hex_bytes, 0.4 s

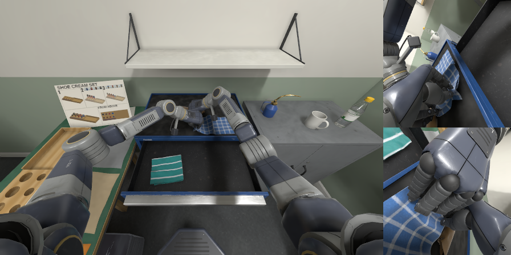R 17 516 602, -4 91 42, -100 -5 0, 0, tips 15 37 126, 22 51 126, 3 51 127, -13 47 122, -27 49 109. L 30 515 507, 13 92 37, -99 14 0, 0, tips 14 -39 125, 22 -52 126, 4 -52 126, -13 -46 122, -28 -49 110. Base. Head 0 46. Camera 1519, 0 72 70, 100 0 0

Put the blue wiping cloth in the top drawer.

7F67FE7F2800800800FFF7FD7F880C8008008008008008008008008008008008007EE7F57F3800800800FFF800800800800800800800800800800800800800800800800800800800800
